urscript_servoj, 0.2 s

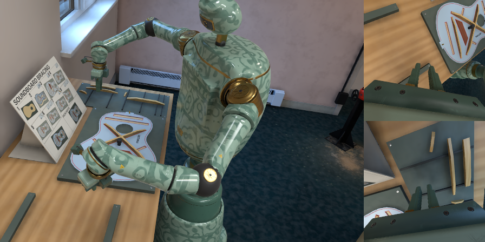R joints 76 78 -93 92 -118 81 18, 400 -504 72, -1 0 -100, -45 -89 0, 15. L joints 61 44 -47 80 125 -115 1, 524 263 168, -4 -43 -90, -90 -38 23, 22. Torso joints 387. Base. Camera 647 1027 940, -37 -75 -55, -93 34 15
servoj([1.3253, 1.3695, -1.6318, 1.6011, -2.0549, 1.4148, 0.3147]) # right
rq_move(220) # right
servoj([1.0712, 0.7640, -0.8122, 1.3886, 2.1883, -2.0102, 0.0207]) # left
rq_move(204) # left
set_torso([0.387])
set_base([0.000, 0.000, 0.0000])

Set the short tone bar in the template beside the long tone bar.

servoj([1.3119, 1.3725, -1.6171, 1.4132, -1.9790, 1.4067, 0.0951]) # right
servoj([1.0713, 0.7636, -0.8122, 1.3877, 2.1879, -2.0104, 0.0201]) # left
set_base([0.000, 0.000, 0.0003])
